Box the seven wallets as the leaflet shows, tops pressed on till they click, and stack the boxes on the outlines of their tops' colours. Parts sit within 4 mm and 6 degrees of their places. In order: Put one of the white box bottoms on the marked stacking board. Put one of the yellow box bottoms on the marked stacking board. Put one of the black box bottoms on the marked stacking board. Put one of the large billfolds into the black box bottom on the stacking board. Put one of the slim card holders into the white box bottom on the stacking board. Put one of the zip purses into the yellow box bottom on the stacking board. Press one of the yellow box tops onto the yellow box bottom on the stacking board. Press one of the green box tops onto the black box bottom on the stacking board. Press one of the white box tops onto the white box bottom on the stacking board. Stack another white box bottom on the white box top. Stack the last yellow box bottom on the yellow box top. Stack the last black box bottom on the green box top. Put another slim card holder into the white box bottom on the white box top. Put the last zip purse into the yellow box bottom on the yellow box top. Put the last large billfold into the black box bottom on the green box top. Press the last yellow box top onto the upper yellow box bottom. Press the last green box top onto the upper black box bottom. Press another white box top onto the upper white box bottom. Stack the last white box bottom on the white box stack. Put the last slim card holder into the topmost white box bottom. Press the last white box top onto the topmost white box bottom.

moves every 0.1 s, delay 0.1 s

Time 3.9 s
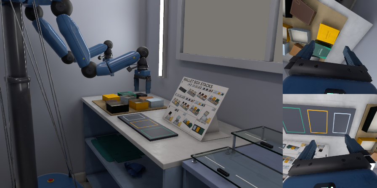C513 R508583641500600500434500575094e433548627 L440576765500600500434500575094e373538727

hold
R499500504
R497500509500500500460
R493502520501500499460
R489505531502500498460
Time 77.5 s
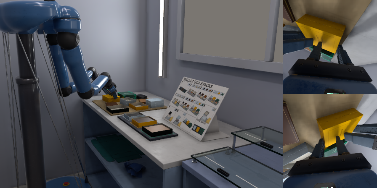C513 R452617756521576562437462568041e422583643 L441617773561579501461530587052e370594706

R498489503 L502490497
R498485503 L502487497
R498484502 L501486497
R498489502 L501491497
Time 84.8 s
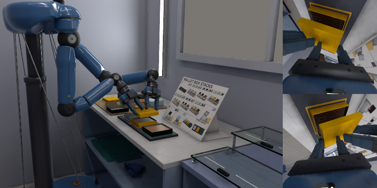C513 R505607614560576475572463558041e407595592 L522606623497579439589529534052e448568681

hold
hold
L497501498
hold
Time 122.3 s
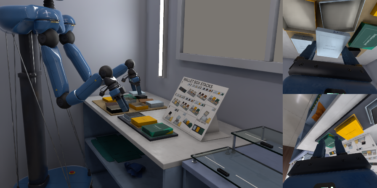C513 R487600599548588492516500599033e396593623 L498607740523596517454495589082e412585734

L498500447501500502500
L498500447501500502500
L498501447500500502500
L499501447500501502500
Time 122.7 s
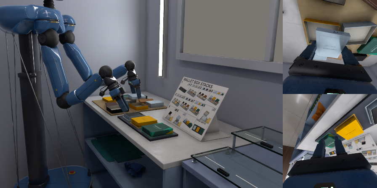C513 R487600599548588492516500599033e396593623 L497607717520596519454492588082e415583725

L499501447
L498500446500500501500
L498500446501500502500
L498500447
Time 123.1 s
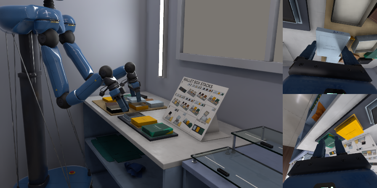C513 R487600599548588492516500599033e396593623 L497608693518597519454490589082e419578714

L498501447500500501500
L498502447500500501500
L498503448500501502500
L498505454
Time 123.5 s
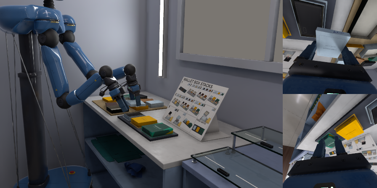C513 R487600599548588492516500599033e396593623 L497609670515597521454488588082e424569701

L499508462
L499512476
L500513487
L500509496
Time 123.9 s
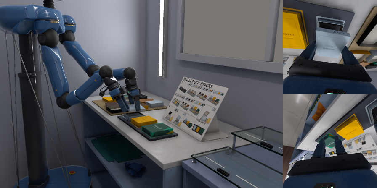C513 R487600599548588492516500599033e396593623 L497612653514597521455487589082e427559691

hold
L500500500
hold
hold
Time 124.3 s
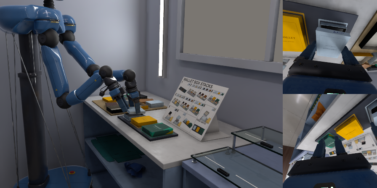C513 R487600599548588492516500599033e396593623 L497615652514597521455488589082e427558690

L501503501501499501500
L501506502
L500506501
L499506501
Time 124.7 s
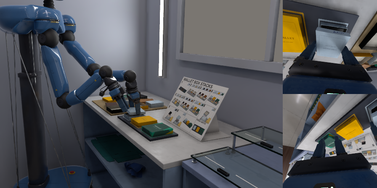C513 R487600599548588492516500599033e396593623 L497616652513597522455486588082e428557690

L500505500
L500504501
L498502502
L495501503
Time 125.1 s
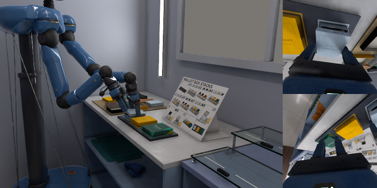C513 R487600599548588492516500599033e396593623 L497618652513597522455486588082e428557690

L494500502
L495500501
L496501501
L497501501
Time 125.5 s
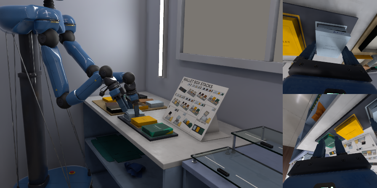C513 R487600599548588492516500599033e396593623 L495619653513597522455487588083e426560691

L498501501499500498500
L498502501498500496500
L497503501498500495500
L497502500497500494500
